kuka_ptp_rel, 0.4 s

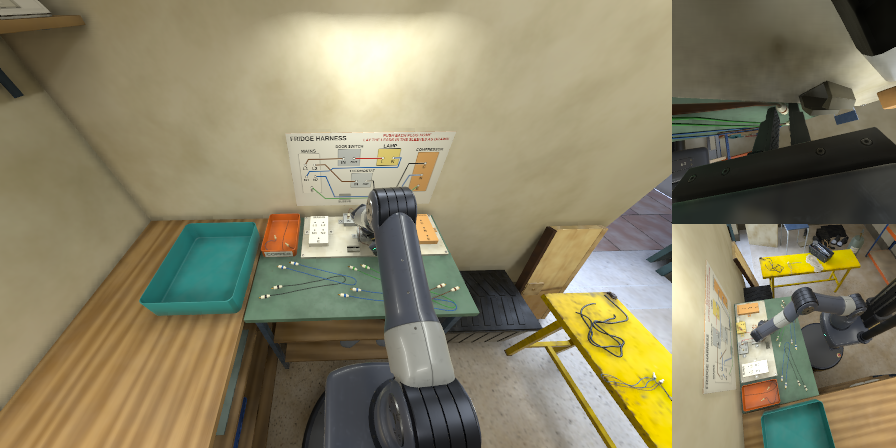R joints -6 71 59 -36 88 -36, 536 -86 17, -43 -64 -64, 82 -57 1, 15. Torso joints 480. Base. Head 0 45. Camera 23 154 728, 71 0 -71, 0 -100 0

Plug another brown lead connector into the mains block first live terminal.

PTP_REL {A1 -0.05, A2 -0.07, A3 0.28, A4 0.00, A5 -0.44, A6 -0.40}
GRIP(0.0)
